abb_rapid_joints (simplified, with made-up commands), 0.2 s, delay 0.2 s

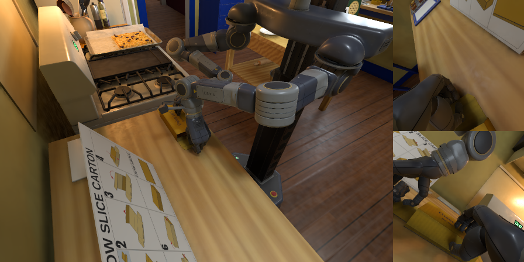R joints 46 68 -132 133 -29 -100 104, 417 -133 940, 62 -4 -78, 78 -5 62, 32, tips 15 23 124, 21 71 125, 4 70 125, -12 71 122, -27 73 109. L joints 2 95 -107 77 91 -96 159, 465 17 901, -1 -25 -97, -7 -96 25, 0, tips 17 -37 107, 18 -59 109, 6 -43 75, -10 -40 66, -22 -39 60. Torso joints 558. Base. Camera 756 466 1499, -41 -59 -69, -83 55 2
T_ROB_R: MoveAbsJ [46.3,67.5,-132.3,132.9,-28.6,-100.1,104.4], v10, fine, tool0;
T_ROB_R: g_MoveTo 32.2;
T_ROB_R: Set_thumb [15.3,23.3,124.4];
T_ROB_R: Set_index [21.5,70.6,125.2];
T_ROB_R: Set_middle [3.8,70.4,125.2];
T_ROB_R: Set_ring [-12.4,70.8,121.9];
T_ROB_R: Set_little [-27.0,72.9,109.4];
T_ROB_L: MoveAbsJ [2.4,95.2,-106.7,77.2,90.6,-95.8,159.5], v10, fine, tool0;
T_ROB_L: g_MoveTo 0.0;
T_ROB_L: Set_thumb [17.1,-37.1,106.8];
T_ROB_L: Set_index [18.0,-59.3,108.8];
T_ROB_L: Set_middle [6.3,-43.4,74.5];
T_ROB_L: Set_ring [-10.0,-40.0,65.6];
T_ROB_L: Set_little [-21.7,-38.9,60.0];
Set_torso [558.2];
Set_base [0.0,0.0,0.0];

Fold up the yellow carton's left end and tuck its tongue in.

T_ROB_R: MoveAbsJ [46.8,67.6,-132.3,132.4,-27.2,-98.6,104.9], v30, fine, tool0;
T_ROB_R: g_MoveTo 17.3;
T_ROB_R: Set_thumb [14.2,23.4,124.4];
T_ROB_R: Set_middle [4.6,58.6,122.5];
T_ROB_R: Set_ring [-12.3,70.9,121.8];
T_ROB_R: Set_little [-27.1,73.1,109.4];
T_ROB_L: MoveAbsJ [12.7,94.0,-101.6,84.0,92.0,-85.5,156.5], v300, fine, tool0;
T_ROB_L: g_MoveTo 0.6;
T_ROB_L: Set_thumb [17.0,-38.0,106.3];
T_ROB_L: Set_index [19.0,-54.3,107.9];
T_ROB_L: Set_middle [6.3,-43.4,74.6];
T_ROB_L: Set_ring [-10.0,-40.1,65.9];
T_ROB_L: Set_little [-21.5,-38.9,60.1];
Set_torso [556.9];
Set_base [-0.2,-0.2,0.0];
